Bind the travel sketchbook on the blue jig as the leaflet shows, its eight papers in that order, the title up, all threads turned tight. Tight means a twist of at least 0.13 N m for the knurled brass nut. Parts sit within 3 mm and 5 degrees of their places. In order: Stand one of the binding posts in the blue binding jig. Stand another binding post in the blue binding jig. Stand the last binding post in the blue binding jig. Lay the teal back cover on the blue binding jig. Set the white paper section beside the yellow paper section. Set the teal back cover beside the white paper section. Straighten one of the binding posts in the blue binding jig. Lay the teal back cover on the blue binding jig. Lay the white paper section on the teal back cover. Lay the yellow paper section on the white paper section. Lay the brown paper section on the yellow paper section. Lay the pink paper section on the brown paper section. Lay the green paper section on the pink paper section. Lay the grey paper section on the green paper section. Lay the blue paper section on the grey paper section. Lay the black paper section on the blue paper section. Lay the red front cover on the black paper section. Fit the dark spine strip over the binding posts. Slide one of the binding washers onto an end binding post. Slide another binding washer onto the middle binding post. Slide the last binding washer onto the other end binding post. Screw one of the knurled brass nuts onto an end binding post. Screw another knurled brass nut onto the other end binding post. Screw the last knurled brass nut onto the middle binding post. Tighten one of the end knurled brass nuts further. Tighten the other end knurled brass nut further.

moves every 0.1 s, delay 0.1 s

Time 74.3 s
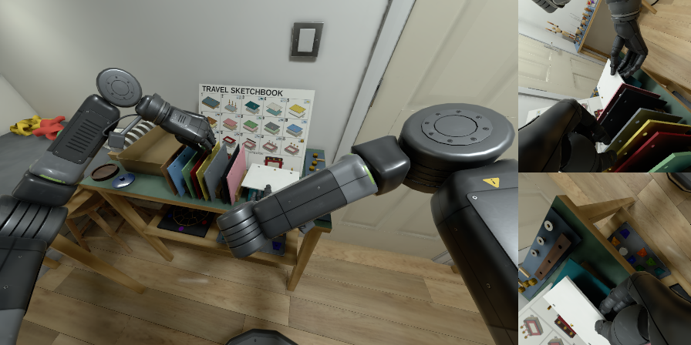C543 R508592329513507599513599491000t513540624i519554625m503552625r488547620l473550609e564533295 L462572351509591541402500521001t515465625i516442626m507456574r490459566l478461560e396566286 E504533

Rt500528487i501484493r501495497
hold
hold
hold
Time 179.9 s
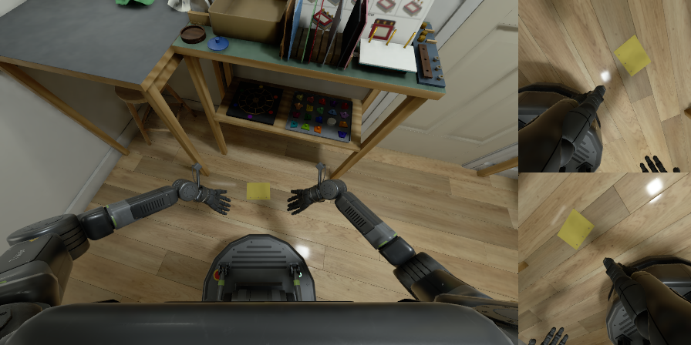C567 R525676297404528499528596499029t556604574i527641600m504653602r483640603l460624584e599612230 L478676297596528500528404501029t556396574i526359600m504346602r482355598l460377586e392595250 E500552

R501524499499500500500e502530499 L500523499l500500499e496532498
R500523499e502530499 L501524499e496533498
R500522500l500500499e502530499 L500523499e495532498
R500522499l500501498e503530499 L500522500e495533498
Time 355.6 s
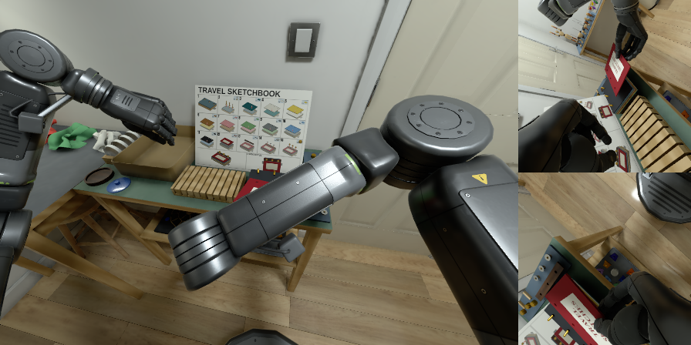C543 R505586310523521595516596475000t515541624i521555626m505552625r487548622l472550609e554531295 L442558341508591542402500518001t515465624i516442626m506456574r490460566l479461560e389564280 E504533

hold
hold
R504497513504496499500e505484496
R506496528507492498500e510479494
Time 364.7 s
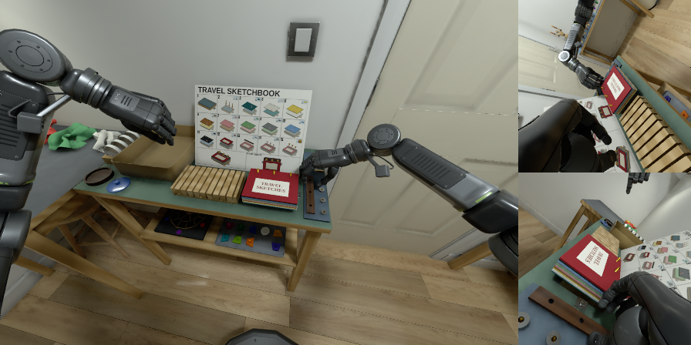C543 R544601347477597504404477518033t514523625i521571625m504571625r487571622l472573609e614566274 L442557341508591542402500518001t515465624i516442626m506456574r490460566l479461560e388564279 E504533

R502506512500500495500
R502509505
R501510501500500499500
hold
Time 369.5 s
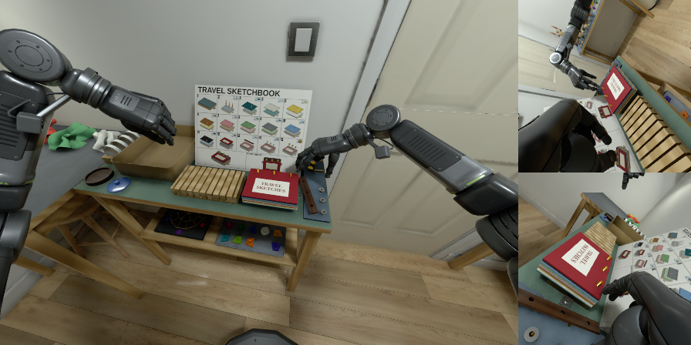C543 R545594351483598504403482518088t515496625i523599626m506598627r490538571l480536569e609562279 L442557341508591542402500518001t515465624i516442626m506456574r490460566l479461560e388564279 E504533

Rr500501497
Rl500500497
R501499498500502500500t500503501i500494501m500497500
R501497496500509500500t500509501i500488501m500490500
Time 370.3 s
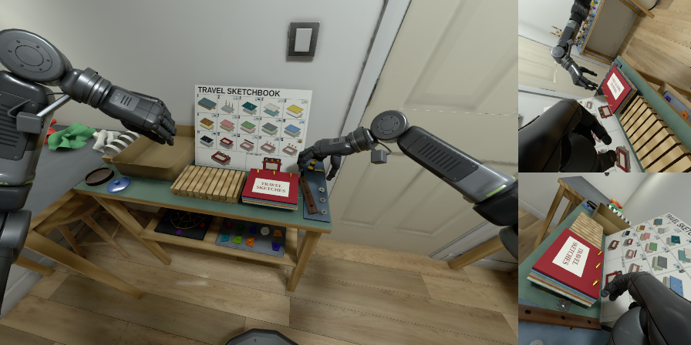C543 R546593349484598506410482541075t515501624i524589626m506592625r490540566l479539560e614561274 L442557341508591542402500518001t515465624i516442626m506456574r490460566l479461560e388564279 E504533

R499494489499531502500t500514500i500489500m500488500e517486482
R498494489498531502500t500512500i500488500m500488500
R499494489498531502500t500510500i500489500m500488500
R498494488498531502500t500509500i500494500m500495500
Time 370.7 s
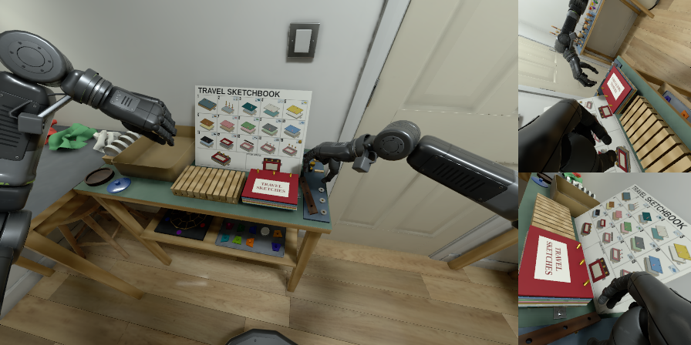C543 R545591345486598511434482573044t515517624i524575626m506577625r490540566l479539560e622557267 L442558341508591542402500518001t515465624i516442626m506456574r490460566l479461560e388564280 E504533

R499494489499531502500t500502500i500497500m500495500
R498494490499531502500t500503500m500497500
R499494490498531501500t500501500i500498500m500499500
R499494490498531501500t501506499i500496499m500497499r500500498l500500499e490494513
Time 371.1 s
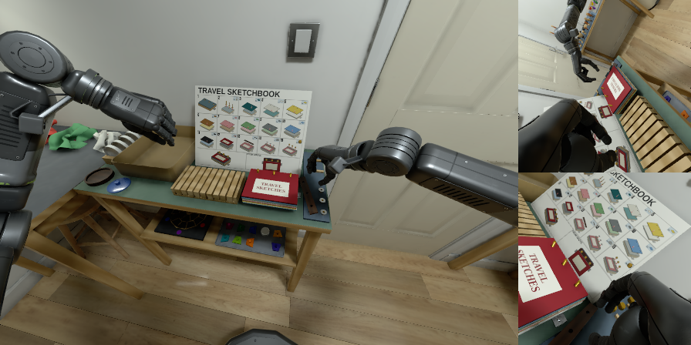C543 R545590342489598514468483593033t515522624i524570626m506570625r490540566l479539560e623555266 L442558341508591542402500518001t515465624i516442626m506456574r490460566l479461560e388564280 E504533

R499493490499532501500t500501500i500499500m500499500r500500499e486493517
R499495490499531501500t500501500i500501500r500500501e484494519
R498497490499531502500r500500501e480496521
R498500491498531502500l500500501
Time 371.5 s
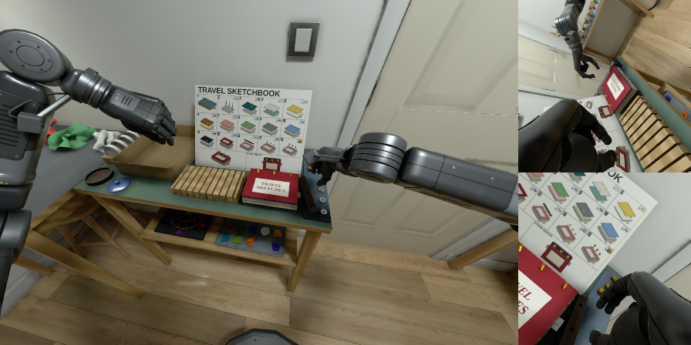C543 R545587338494598516508484598030t515524624i524569625m506569625r490540566l478539559e619552271 L442557341508591542402500518001t515465624i516442626m506456574r490460566l479461560e388563280 E504533

R497501491498531501500
R497502491497531501500
R497502490498531501500e471492523
R498502490498531501500e472482520
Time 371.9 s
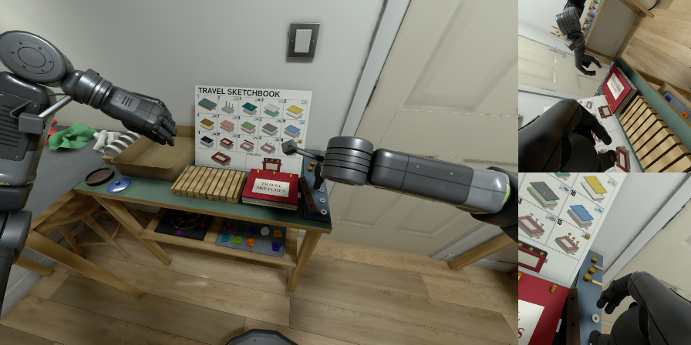C543 R544588335498599516547487587030t515524624i524569625m506569625r490540566l478539560e609552279 L442558341508591542402500518001t515465624i516442626m506456574r490460566l479461560e388564280 E504533

R498501490498531501500e472475518
R498501491498531501500e472475516
R498501491498531501500e471477514
R498501492498531501500e472474511
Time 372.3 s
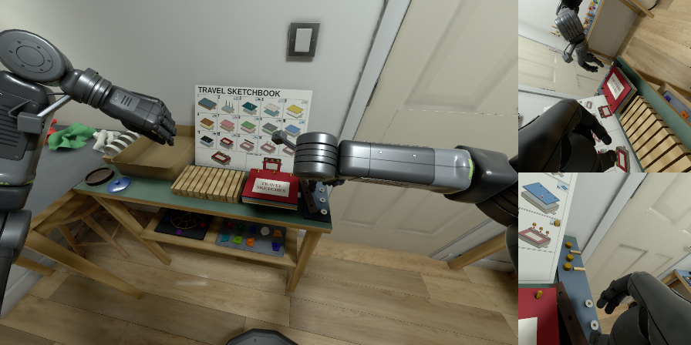C543 R543589332503599513578490562030t515524624i524569625m506569625r490540566l478539560e599544286 L442557341508591542402500518001t515465624i516442626m506456574r490460566l479461560e388564280 E504533

R498501491498531502500e472470508
R499501491499530501500e473472506
R499503492499527501500e476480505
R498512494499522501500e479488505
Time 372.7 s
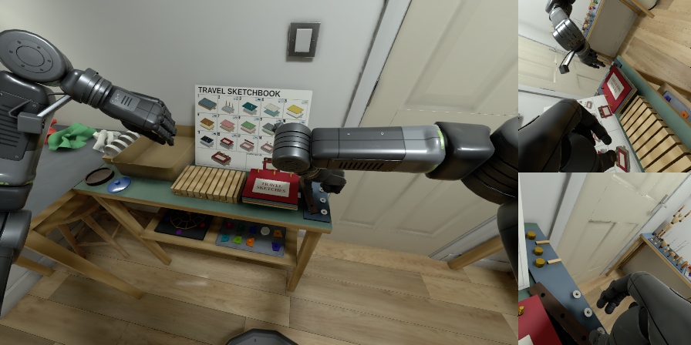C543 R543590328506599510596491527030t515524624i524569625m506569625r490540566l478539560e589534290 L442558341508591542402500518001t515465624i516442626m506456574r490460566l479461560e388564280 E504533

R498520497499517501500e482495505
R498525499499512501500e485500505
R499522499499508501500e487500504
R500514499e493500502
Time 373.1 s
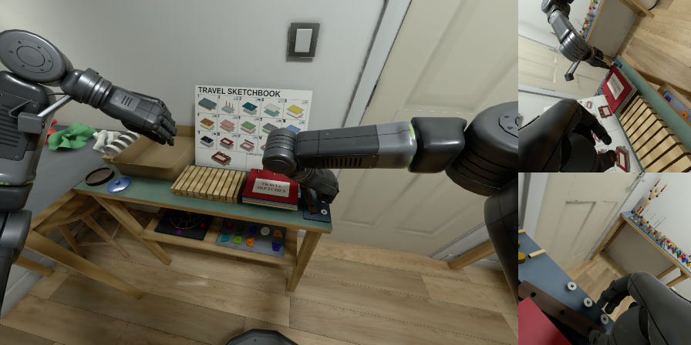C543 R542598327507600507600493506030t515524624i524569625m506569625r490540566l478539560e582531291 L442558341508591542402500518001t515465624i516442626m506456574r490460566l479461560e388563280 E504533

Re496499501
R501500499
hold
hold
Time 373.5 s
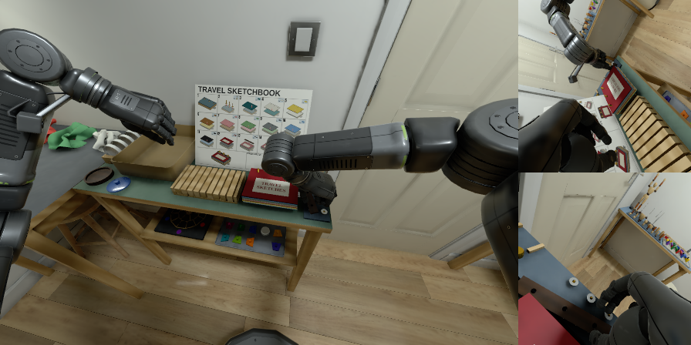C543 R541600327507600506600493504030t515524624i524569625m506569625r490540566l478539560e580531292 L442557341508591542402500518001t515465624i516442626m506456574r490460566l479461560e388563279 E504533

hold
hold
hold
R502499499
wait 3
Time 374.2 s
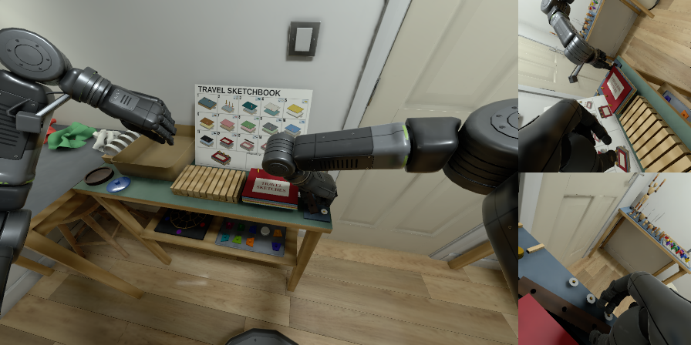C543 R542600327507600506600493504030t515524624i524569625m506569625r490540566l478539560e580531292 L442557341508591542402500518001t515465624i516442626m506456574r490460566l479461560e388563279 E504533

hold
R500501499e497497500
R501503499e496496500
R501505499e495495500
R501505499e494495500
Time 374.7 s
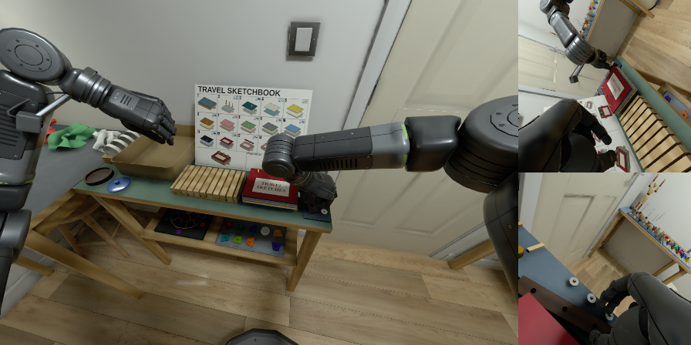C543 R542601327507600506600493504030t515524624i524569625m506569625r490540566l478539560e580530292 L442557341508591542402500518001t515465624i516442626m506456574r490460566l479461560e388563280 E504533

R501504499500500499500e493494500
R501504500e493494500
R501505499e493497501
R501505500e495496500
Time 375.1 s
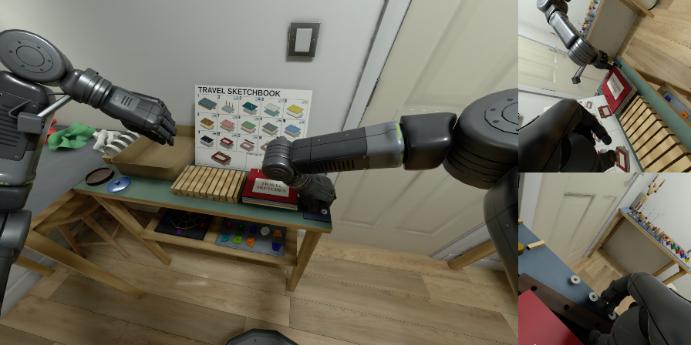C543 R542603327508600506600492504030t515524624i524569625m506569625r490540566l478539560e577528292 L442557341508591542402500518001t515465624i516442626m506456574r490460566l479461560e388563280 E504533

R501504499
R501504499
R501504499500500499500
R501504500
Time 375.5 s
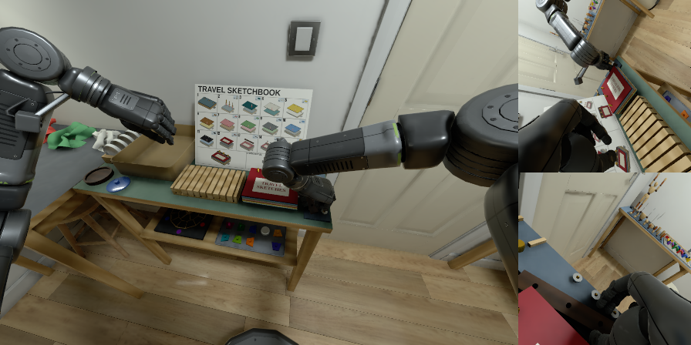C543 R542605327508600506600492504030t515524624i524569625m506569625r490540566l478539560e576527291 L442557341508591542402500518001t515465624i516442626m506456574r490460566l479461560e388563280 E504533

hold
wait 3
R501500499
hold
R500501499
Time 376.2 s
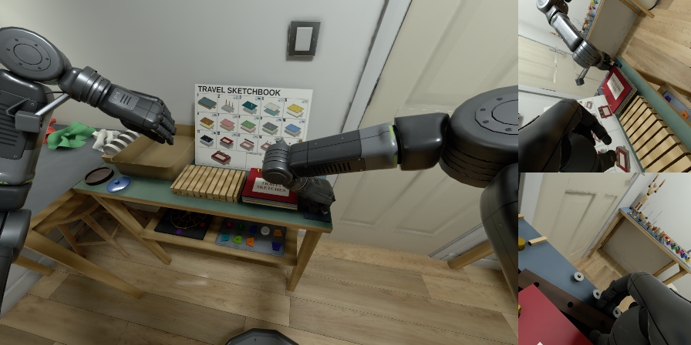C543 R542606328508599506600491504030t515524624i524569625m506569625r490540566l478539560e575527292 L442557341508591542402500518001t515465624i516442626m506456574r490460566l479461560e388563279 E504533

R500501499
hold
R501499499
hold
Rt500499500
hold
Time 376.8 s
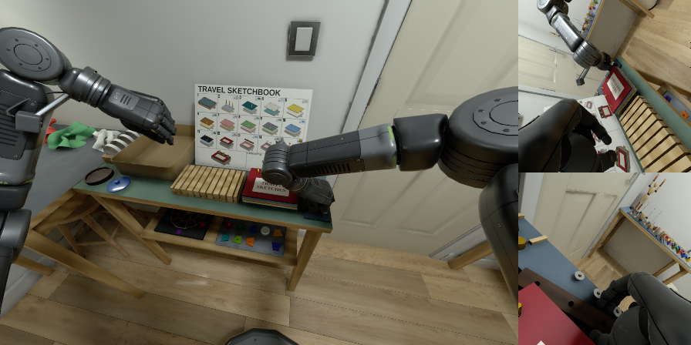C543 R542606328508599506600491504030t515525624i524569625m506569625r490540566l478539560e575528292 L442557341508591542402500518001t515465624i516442626m506456574r490460566l479461560e388563280 E504533

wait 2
Rt500503500i500495500m500495500
Rt500504500
Ri500495500m500495500
Rt500504500i500495500m500495500
Rt500499500i500494500m500495500
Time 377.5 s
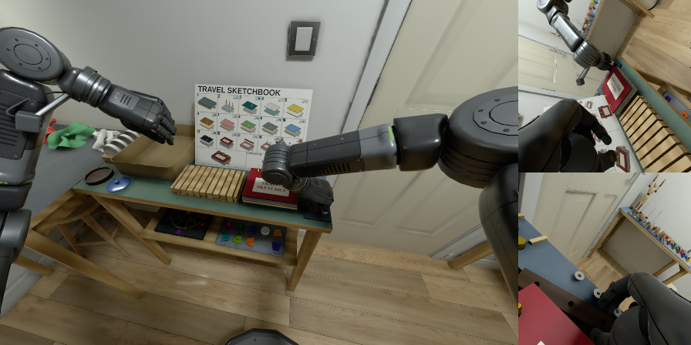C543 R542606328508599506600491504023t515527624i524565626m506565625r490540566l478539560e575528292 L442557341508591542402500518001t515465624i516442626m506456574r490460566l479461560e388563280 E504533

Rt500501500i500499500m500499500
Rt500507499i499498499m500498499r500500499l501500499
Rt501513497i499497498m500497498r500500497l501500497
R501498499t501515496i499495498m500495497
